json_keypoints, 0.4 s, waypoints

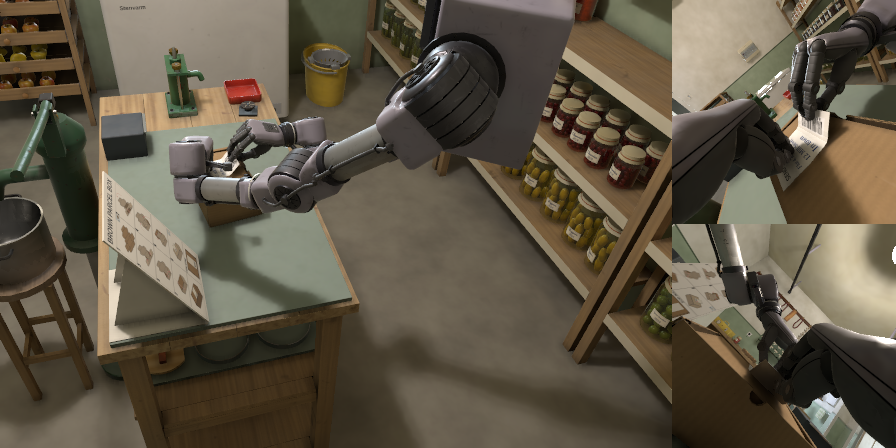R 575 -126 913, 67 49 -55, 28 51 81, 0, tips 15 37 123, 20 48 124, 5 45 124, -12 43 56, -28 40 51. L 621 -76 895, 15 -31 -94, -38 86 -35, 0, tips 14 -46 121, 21 -51 125, 5 -49 124, -11 -51 122, -29 -52 110. Base. Camera -22 905 1726, 22 -72 -66, -94 -34 6
{"right": {"points": [494.2, -185.2, 979.0, 572.4, -131.2, 905.0, 578.0, -120.9, 921.2], "thumb": [15.5, 36.8, 122.7], "index": [20.5, 47.6, 124.1], "middle": [5.0, 45.3, 123.8], "ring": [-11.8, 42.7, 55.7], "little": [-27.7, 39.9, 51.1]}, "left": {"points": [602.6, -38.7, 1007.8, 617.3, -67.5, 891.9, 624.9, -84.7, 898.8], "thumb": [14.2, -46.1, 120.9], "index": [20.8, -51.5, 125.2], "middle": [5.0, -48.7, 123.6], "ring": [-11.1, -51.2, 122.1], "little": [-29.2, -52.4, 109.6]}, "base": [0.0, 0.0, 0.000]}

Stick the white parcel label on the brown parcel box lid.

{"right": {"points": [493.6, -185.3, 978.7, 571.7, -131.3, 904.7, 577.4, -121.0, 920.9], "thumb": [17.5, 57.0, 114.6], "index": [19.6, 37.8, 119.1], "middle": [5.0, 34.7, 117.3], "ring": [-11.6, 42.7, 55.6], "little": [-27.5, 40.0, 51.1]}, "left": {"points": [591.4, -46.5, 997.9, 604.2, -75.4, 881.8, 611.9, -92.6, 888.6], "thumb": [17.9, -65.3, 111.6], "index": [19.8, -35.6, 118.4], "middle": [5.0, -42.9, 121.7], "ring": [-10.8, -51.3, 122.1], "little": [-29.3, -52.4, 109.6]}, "base": [-0.2, 0.0, 0.000]}
